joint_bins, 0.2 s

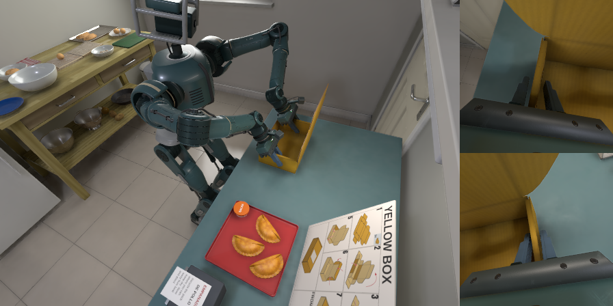R joints 109 25 -124 113 -124 62 102, 507 -89 45, 59 -1 -81, -1 -100 0, 18. L joints 107 31 -124 113 -124 68 89, 511 152 32, 55 15 -82, -1 -98 -19, 30. Torso joints 371. Base. Camera 649 -699 755, -36 58 -73, 89 46 -7

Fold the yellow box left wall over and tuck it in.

128 128 128 128 128 128 128 71 128 128 128 129 127 128 128 70 128 128 128 128
